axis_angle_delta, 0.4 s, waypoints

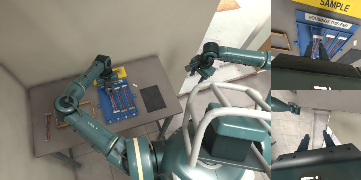R 417 -145 955, 0 0 -100, 89 47 0, 46. L 463 296 844, -27 -4 -96, 13 -99 0, 21. Base. Camera -48 243 1812, 46 -8 -89, -15 -99 1

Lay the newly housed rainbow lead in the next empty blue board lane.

right position: 0.0 0.0 0.1; rotation: -0.01 0.78 -0.62 0.4
left position: 0.0 0.1 -1.7; rotation: 0.05 -1.00 0.03 0.1; gripper: 0.0
base: 0.0 0.0 0.0
